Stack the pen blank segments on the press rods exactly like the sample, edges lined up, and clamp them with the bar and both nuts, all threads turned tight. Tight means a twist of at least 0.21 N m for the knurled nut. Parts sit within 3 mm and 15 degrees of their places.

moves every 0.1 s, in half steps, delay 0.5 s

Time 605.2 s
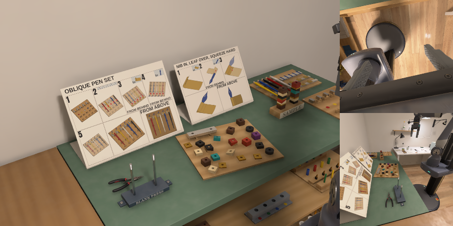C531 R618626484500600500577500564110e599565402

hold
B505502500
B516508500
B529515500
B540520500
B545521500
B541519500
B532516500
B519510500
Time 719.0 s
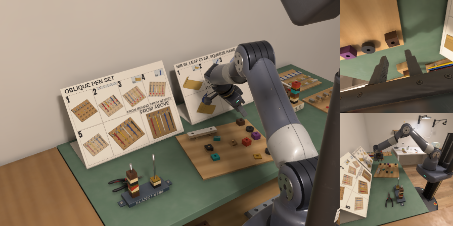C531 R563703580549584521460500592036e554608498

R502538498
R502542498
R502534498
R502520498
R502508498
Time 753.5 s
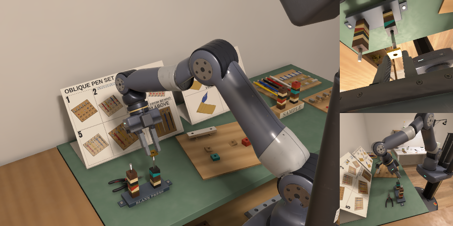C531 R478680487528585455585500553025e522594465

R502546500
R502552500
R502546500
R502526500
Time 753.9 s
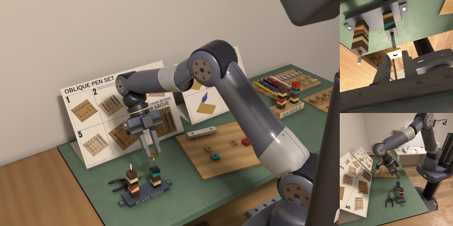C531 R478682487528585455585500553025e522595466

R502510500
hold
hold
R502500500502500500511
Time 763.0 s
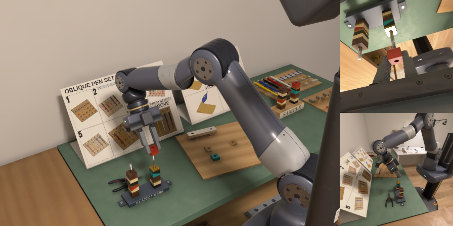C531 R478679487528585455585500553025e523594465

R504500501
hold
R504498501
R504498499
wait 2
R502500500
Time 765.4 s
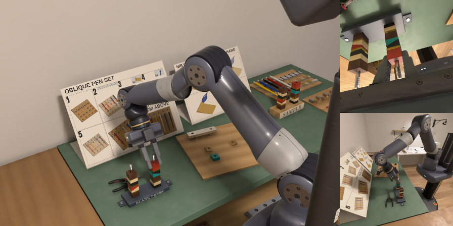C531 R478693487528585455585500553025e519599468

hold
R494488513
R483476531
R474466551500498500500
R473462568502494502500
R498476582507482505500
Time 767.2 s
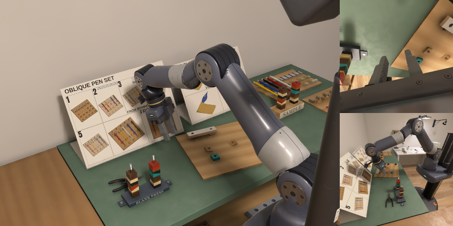C531 R492693529528595487540501592036e527601479

R560522563499454518500
R547518549498464514500
R532512533498474511500
R517504517499486506500
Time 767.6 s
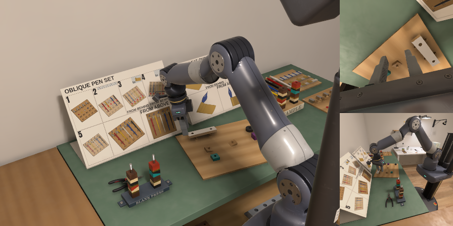C531 R508700547514599499500501600036e540599486

hold
hold
hold
hold
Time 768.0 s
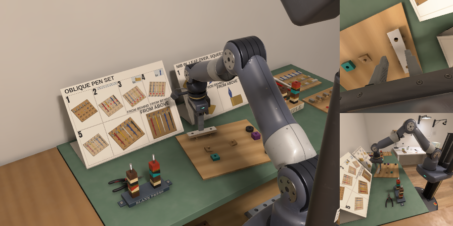C531 R519704560502600500469500595036e547603492

hold
R499498496
hold
R500498498
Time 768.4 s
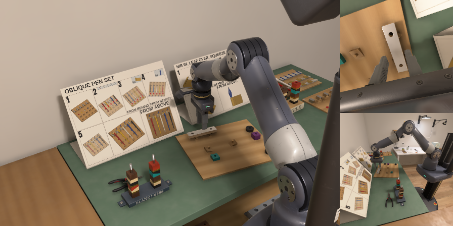C531 R521705561500600500466500594036e548603493

hold
hold
R502512500
R502526500
R502538500
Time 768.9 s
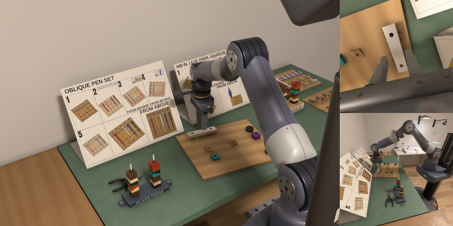C531 R520705561500600500466500594036e548603493

R502542500
R502534500
R502520498
R502506498
hold
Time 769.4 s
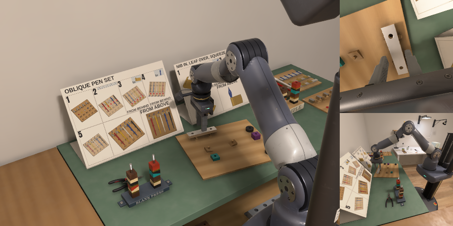C531 R520709561500600500466500594036e547606495

hold
R502498498500502500464
hold
hold
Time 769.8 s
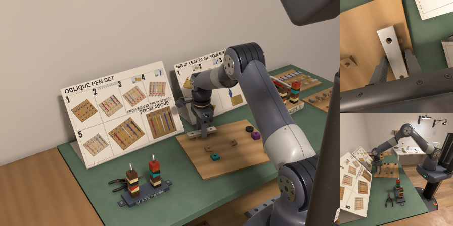C531 R521715561500600500466500594036e547608496

hold
hold
hold
hold
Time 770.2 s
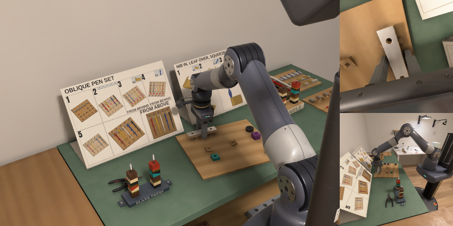C531 R521716561500600500467500594031e547608496

hold
R500480498
R497460494
R482446477500498500500
R466444455500496500500
R451450441500494500500
R446460432500494500500
R443466429500494500500
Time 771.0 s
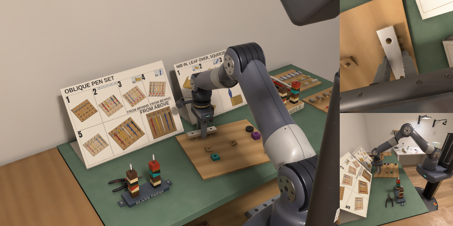C531 R521714561500600500467500594025e547608496

R443466429500494500500
R441466429498494500500
R441466429498492500500
R443466431500492500500
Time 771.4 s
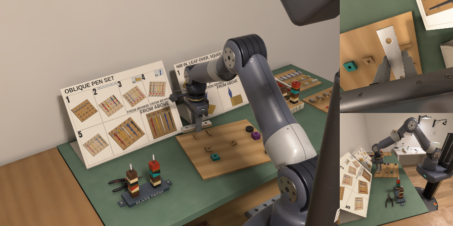C531 R514703553500600500464500593025e545598488

R443464429500494500500
R445464428500494502500
R443466429498494502500
R443466431498494500500
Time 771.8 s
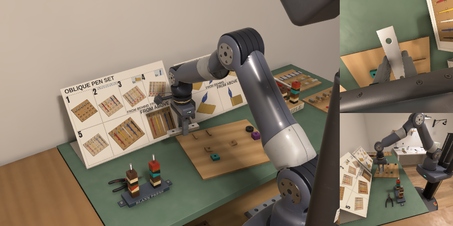C531 R499695535500600500459500591025e539590475

R443466431500494500500
R443464431500494500500
R443466429500494500500
R443466431500494500500
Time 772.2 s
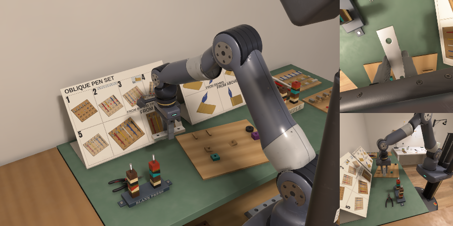C531 R487688521500600501455500589025e536585467

R451472438498494500500
R466496457
R484518478
R497516492500500502500
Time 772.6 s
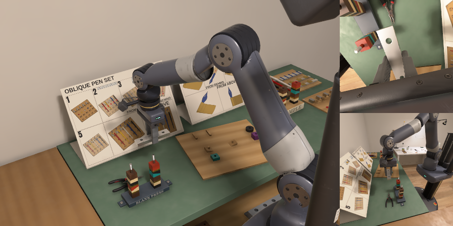C531 R474681506501600500451500587025e533583458

hold
hold
hold
hold
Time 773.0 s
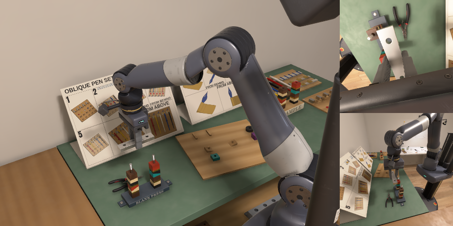C531 R463677492501600500447501585025e528583452

hold
hold
R504498501
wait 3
R508498490
R515500479
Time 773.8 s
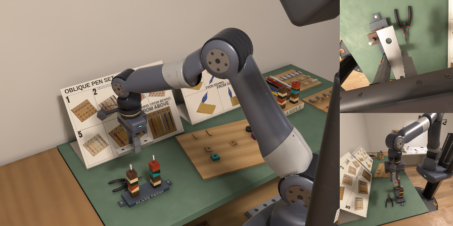C531 R463679492500600500447500585025e528583452

R519500470
R523502468
R521504470
R518506475
R512510486
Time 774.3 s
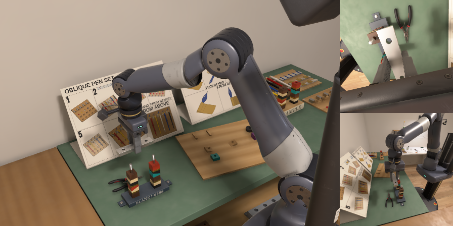C531 R464679491500600500447500585025e529582452

R507512495
R504508499
R502502500
hold
